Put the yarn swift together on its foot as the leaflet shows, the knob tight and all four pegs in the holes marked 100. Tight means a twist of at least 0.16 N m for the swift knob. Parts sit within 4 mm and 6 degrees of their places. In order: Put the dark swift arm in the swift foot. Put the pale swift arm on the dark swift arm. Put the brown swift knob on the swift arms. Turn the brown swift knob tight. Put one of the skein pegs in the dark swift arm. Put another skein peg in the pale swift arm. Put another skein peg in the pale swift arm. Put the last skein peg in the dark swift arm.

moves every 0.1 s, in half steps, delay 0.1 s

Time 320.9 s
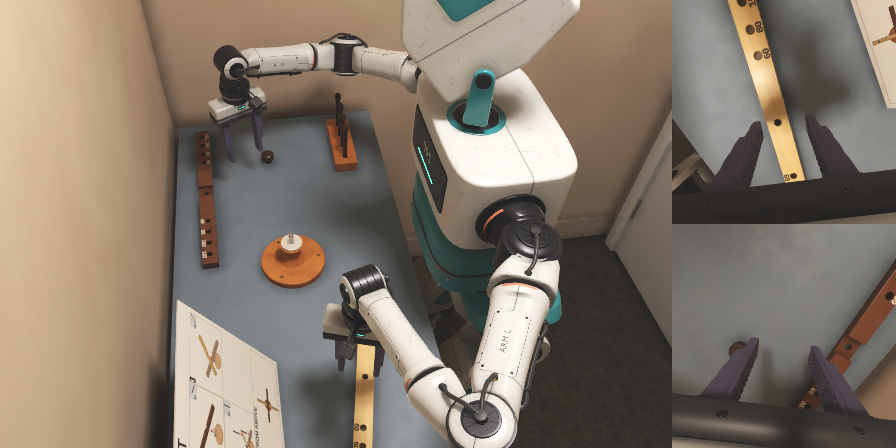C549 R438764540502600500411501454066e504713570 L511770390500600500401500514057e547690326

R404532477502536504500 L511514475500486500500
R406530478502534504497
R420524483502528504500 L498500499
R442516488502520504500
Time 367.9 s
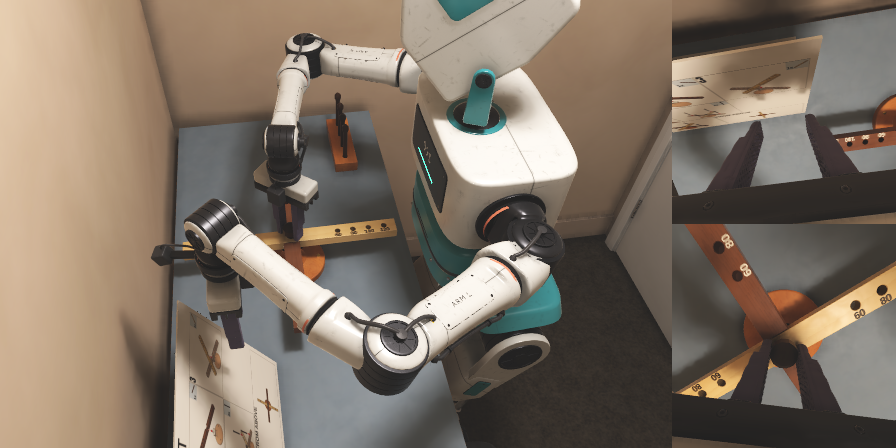C549 R474759472500600500572500431032e484695547 L455729392500600500487500599057e515676349

R499500502500610500500
R500500500500608500500
R500500500501608498500
R500500500501608498500
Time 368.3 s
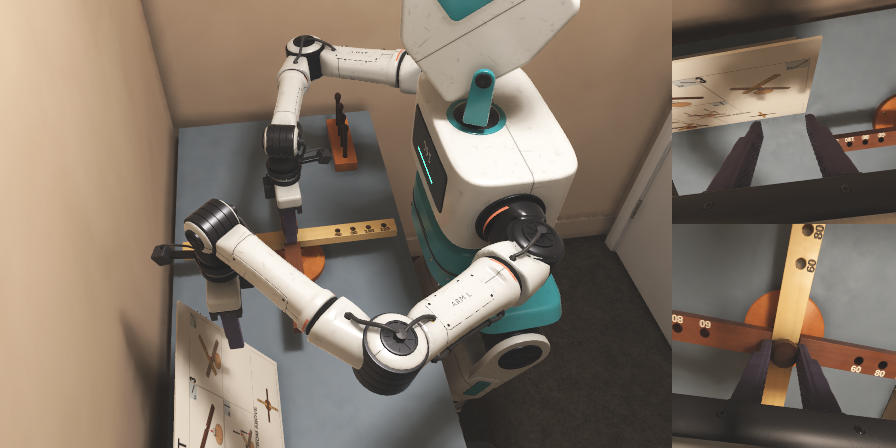C549 R474759472500600500498500400032e484696547 L455729392500600500487500599057e515676349

R500500500500608500500
R498500499502608501500
R500500497501608498500e498498496
R500500497500608500500
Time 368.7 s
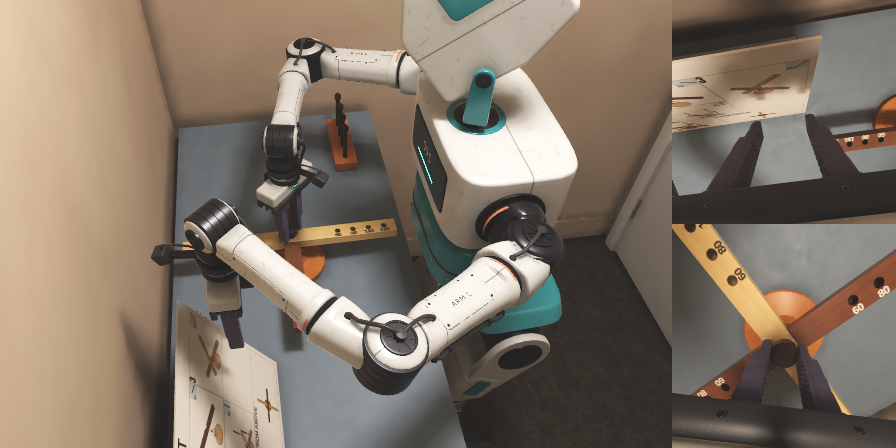C549 R474760473501600501425501434032e484697547 L456729392500600500487500599057e515676349

R500500497500608500500
R500500497500608500500
R498500496500608500500
R498500496500608500500
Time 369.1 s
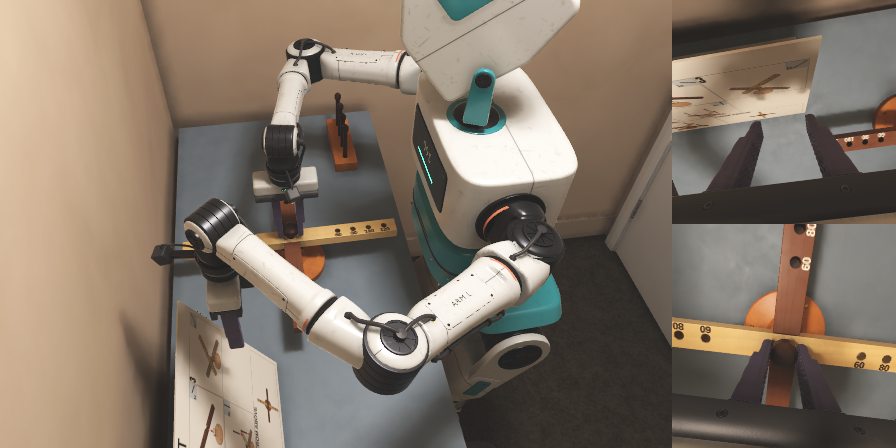C549 R474760473501600500400501510032e484698547 L456729392500600500487500599057e515676349

R497500497500608500500
R497500497499608502500
R495500496499608502500
R495500496500608500500
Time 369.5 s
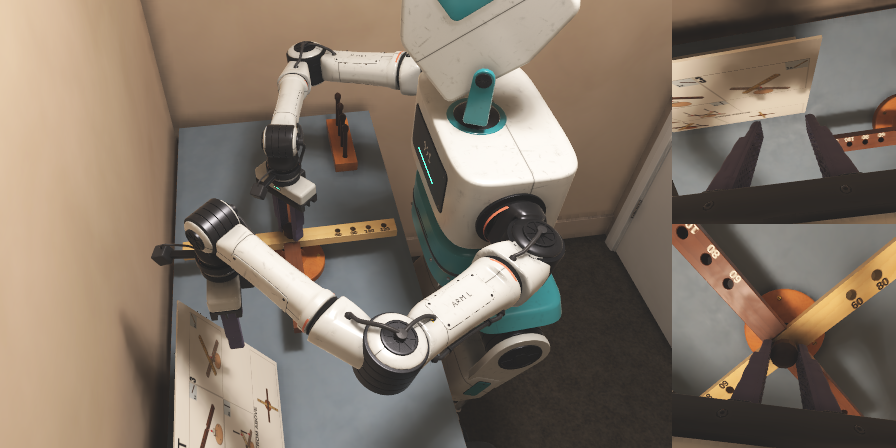C549 R474760473501600500439501579032e484700547 L456729392500600500487500599057e515676349

R495500496502610501500
R494500498502610501500
R496500499500608503500
R496500499500608503500e500500500
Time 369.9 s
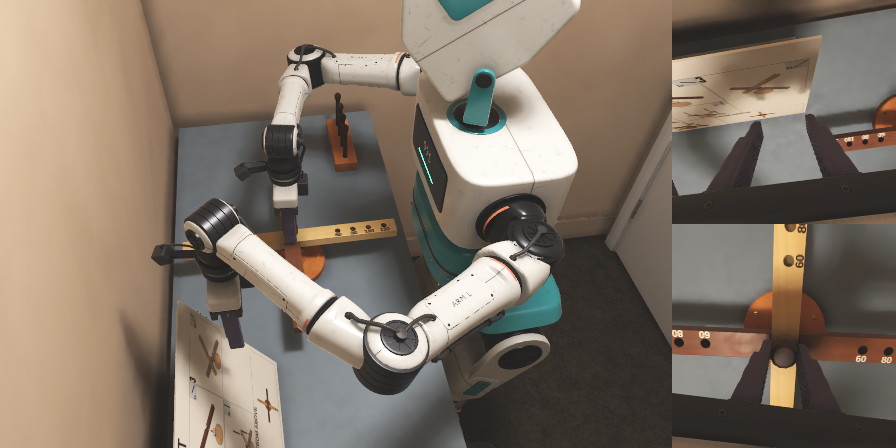C549 R475760472501600500517500599032e485702546 L456729392500600500487500599057e515676349

R496500499500608500500
R496500499500604500500
R496500499502578501500
R496500499502550501500
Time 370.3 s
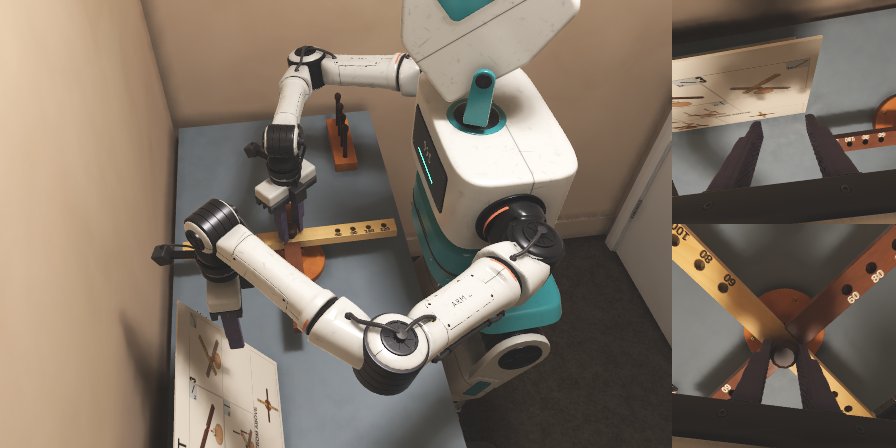C549 R474760472501600499581500558032e485703546 L456729392500600500487500599057e515676349

R497500500500538500500
R497500500500536500500
R497500500500536500500
R497500500500534500510
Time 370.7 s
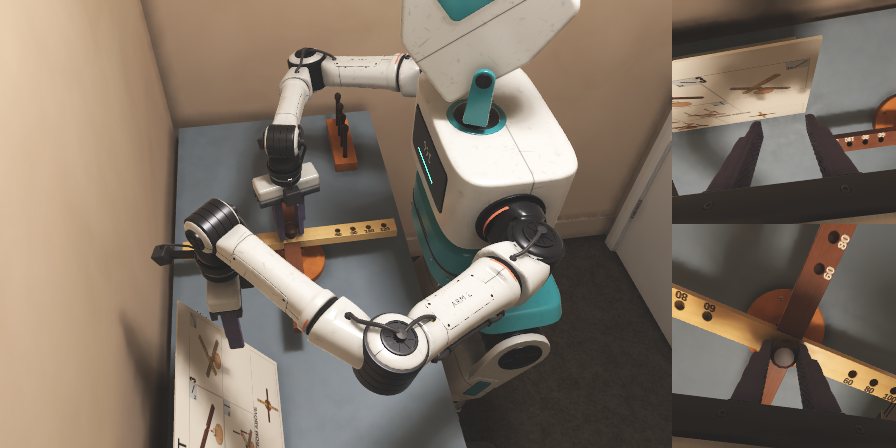C549 R474760472500600499595500532032e485704546 L456729392500600500487500599057e515676349

hold
R497500500500492500500
R497500500500448500500
R497500500500410500500
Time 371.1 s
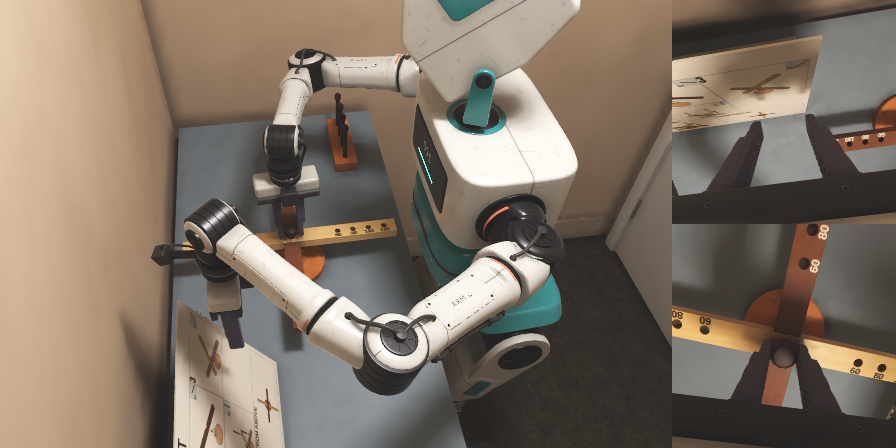C549 R474760472500600499596500528041e485704546 L456729392500600500487500599057e515676349

R500500500500394500500
R500500500499392502500
R500500500499392502500
R500500500500392500500
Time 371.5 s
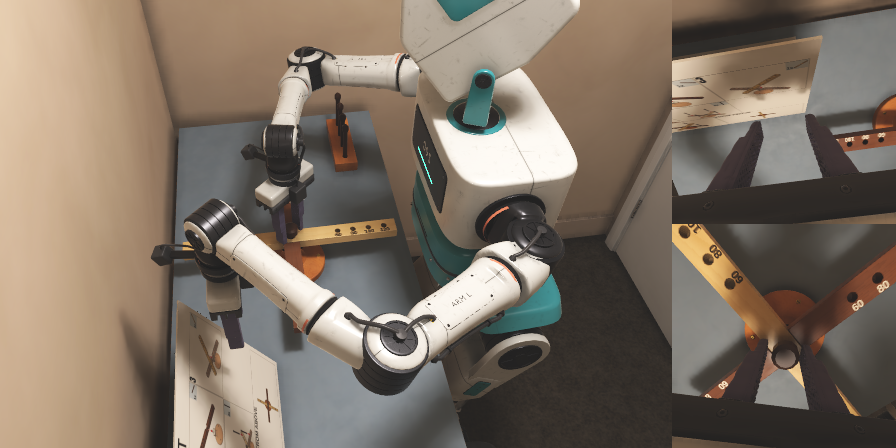C549 R474760472500600499547500588042e485702546 L455729392500600500487500599057e515676349

R500500500500392500500
R500500500500392500500
R502500501500392500500
R500500500498392499500e499486502
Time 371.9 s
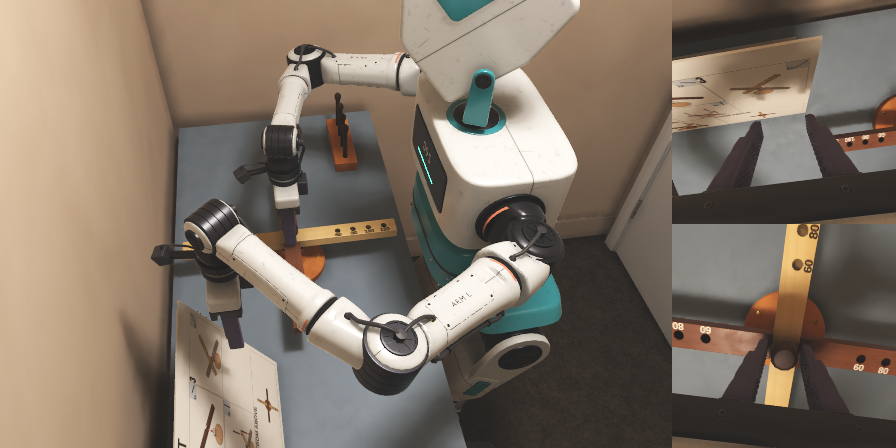C549 R474760472501600500467500595042e484701546 L455729392500600500487500599057e515676349

R500500500498392499500
R500500500499392502500
R500500500499392502500
R500500500500392500500
